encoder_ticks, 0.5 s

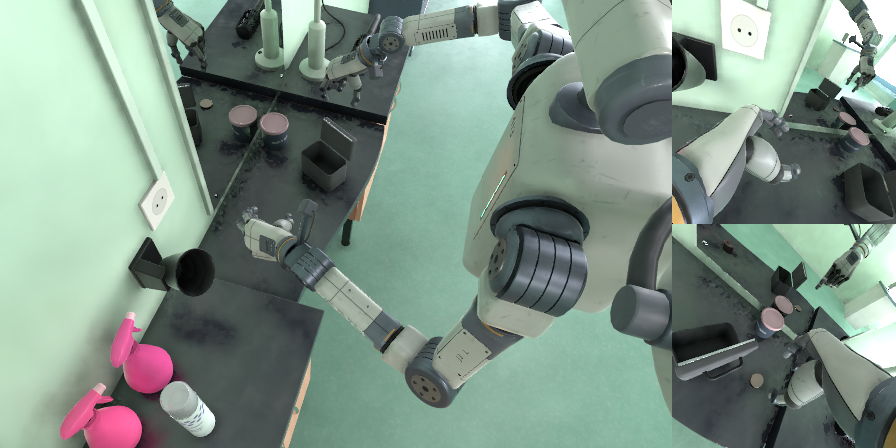R joints 8 74 -29 88 72 -33 3, 431 -411 154, -1 -1 -100, 100 9 -1, 36, tips 15 12 124, 15 82 125, 6 44 74, -10 40 66, -21 39 60. L joints 4 12 -26 95 27 -32 50, 470 -19 158, 18 -79 -58, -98 -21 -1, 55, tips 15 -12 124, 24 -82 125, 7 -82 125, -10 -40 66, -22 -39 60. Torso joints 692. Camera 228 479 973, 11 -54 -84, -96 -28 5
2135,2893,1715,3054,2864,1676,2081,36,15,12,124,15,82,125,6,44,74,-10,40,66,-21,39,60,2094,2188,1753,3128,2357,1688,2620,55,15,-12,124,24,-82,125,7,-82,125,-10,-40,66,-22,-39,60,692

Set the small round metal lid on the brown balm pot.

2136,2902,1715,3062,2867,1674,2086,37,15,11,124,15,83,125,6,44,75,-10,40,66,-21,39,60,2093,2188,1757,3141,2352,1676,2626,55,15,-12,124,24,-82,125,7,-82,125,-10,-40,66,-22,-39,60,642
